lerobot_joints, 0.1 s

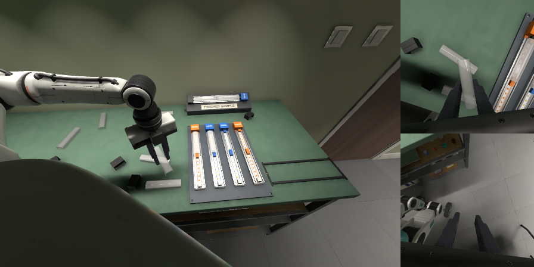R joints 114 102 -97 135 -82 104 30, 259 -400 153, 0 0 -100, 8 -100 0, 38. L joints 97 77 -102 133 88 -86 120, 321 302 76, 0 1 -100, 90 -45 -1, 28. Torso joints 389. Base. Head 30 46. Camera 140 40 500, 60 35 -72, 50 -87 0
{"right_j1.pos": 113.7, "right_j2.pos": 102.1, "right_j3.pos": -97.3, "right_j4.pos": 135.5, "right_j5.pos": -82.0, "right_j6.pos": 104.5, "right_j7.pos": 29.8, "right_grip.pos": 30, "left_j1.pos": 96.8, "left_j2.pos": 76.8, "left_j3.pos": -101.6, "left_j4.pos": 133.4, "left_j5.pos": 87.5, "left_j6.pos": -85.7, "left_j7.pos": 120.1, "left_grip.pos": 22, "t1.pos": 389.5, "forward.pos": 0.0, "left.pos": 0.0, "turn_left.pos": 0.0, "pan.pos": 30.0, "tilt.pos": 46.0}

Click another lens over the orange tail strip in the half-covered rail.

{"right_j1.pos": 113.8, "right_j2.pos": 102.1, "right_j3.pos": -97.1, "right_j4.pos": 135.3, "right_j5.pos": -81.8, "right_j6.pos": 104.7, "right_j7.pos": 29.8, "right_grip.pos": 30, "left_j1.pos": 97.8, "left_j2.pos": 63.4, "left_j3.pos": -103.4, "left_j4.pos": 129.6, "left_j5.pos": 88.4, "left_j6.pos": -82.8, "left_j7.pos": 116.4, "left_grip.pos": 0, "t1.pos": 387.8, "forward.pos": 0.1, "left.pos": 0.1, "turn_left.pos": 0.0, "pan.pos": 30.0, "tilt.pos": 46.0}
